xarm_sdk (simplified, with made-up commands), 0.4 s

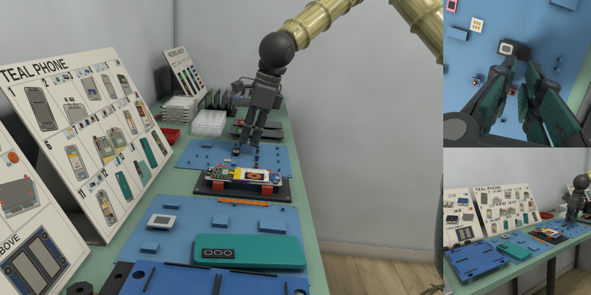R 651 13 47, 20 8 -98, 36 -93 0, 15. Camera 309 859 338, 42 -84 -34, -89 -46 4
arm.set_servo_cartesian([651.3, 12.9, 46.6, -180.0, -12.3, 21.2])
arm.set_gripper_position(110)

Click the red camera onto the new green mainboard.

arm.set_servo_cartesian([651.3, 11.1, 41.4, -180.2, -12.2, 21.2])
